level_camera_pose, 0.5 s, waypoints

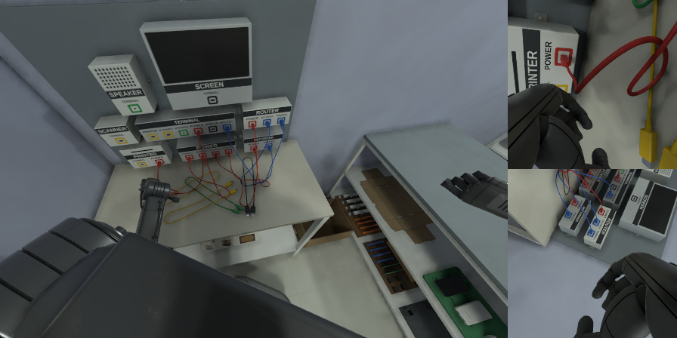R 494 341 221, 39 42 82, -90 0 43, 13, tips 15 22 90, 15 57 91, 6 36 62, -8 34 55, -18 33 50. L -437 626 355, -61 78 -13, 22 0 -98, 14, tips 15 -20 91, 14 -58 92, 6 -37 62, -8 -34 55, -18 -33 50. Base. Head 21 52. Camera 1533, 0 79 61, 100 0 0
R623585305539542582410500543013t500500500i500500500m500500500r500500500l500500500 L391657339439578487522500402014t500500500i500500500m500500500r500500500l500500500 B500500500 E500500

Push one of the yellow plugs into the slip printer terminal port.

L391662335449579466555500416015r500500499 E497500
